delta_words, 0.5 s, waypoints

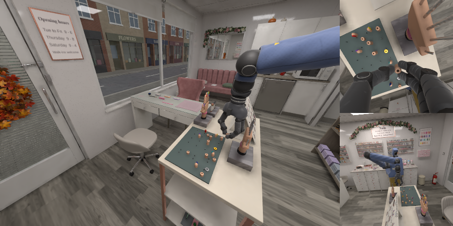R 307 380 485, -1 100 1, 50 1 -87, 6, tips 0 -15 176, 15 13 178, -15 14 178. Camera 1413, 0 47 88, 100 0 0

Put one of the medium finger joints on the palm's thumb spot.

R right 78 up 44 near 43 tipnear 1 cw 1 close 6t500503499i500498499m500498500
